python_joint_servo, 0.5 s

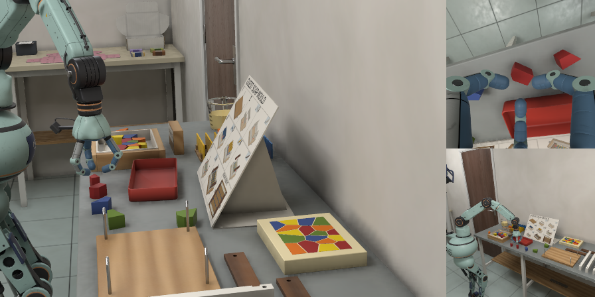R joints 64 50 79 7 49 -110, 255 -539 65, 0 1 -100, 75 66 1, 35, tips 0 -26 133, 22 13 133, -22 13 133. Torso joints 308. Base. Camera 186 -2310 586, 21 94 -26, 97 -23 -3
arm.servo_j([1.113, 0.870, 1.379, 0.121, 0.863, -1.912])
arm.gripper.move(0.035)
arm.move_thumb(0.000, -0.026, 0.133)
arm.move_index(0.022, 0.013, 0.133)
arm.move_middle(-0.022, 0.013, 0.133)
torso.move(0.308)
base.move(0.000, 0.000, 0.000)

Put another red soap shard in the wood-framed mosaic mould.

arm.servo_j([1.115, 0.896, 1.373, 0.118, 0.834, -1.970])
arm.gripper.move(0.036)
arm.move_middle(-0.023, 0.013, 0.133)
